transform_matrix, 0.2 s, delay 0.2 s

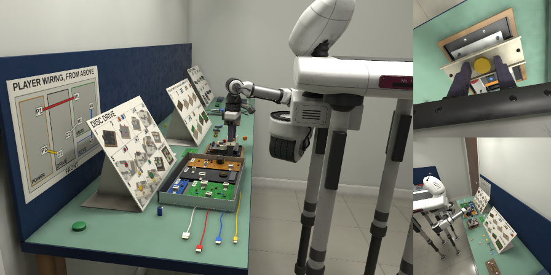R 466 -236 896, 0 0 -100, 10 100 0, 39. Base. Camera 285 1098 1312, 20 -93 -30, -97 -22 2
matrix: -0.995 0.099 -0.001 0.466 0.099 0.995 0.003 -0.236 0.002 0.003 -1.000 0.896; gripper: 0.039
base: 0.000 0.000 0.000

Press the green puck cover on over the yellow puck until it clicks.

matrix: -0.995 0.099 -0.001 0.467 0.099 0.995 0.003 -0.232 0.001 0.003 -1.000 0.909; gripper: 0.041
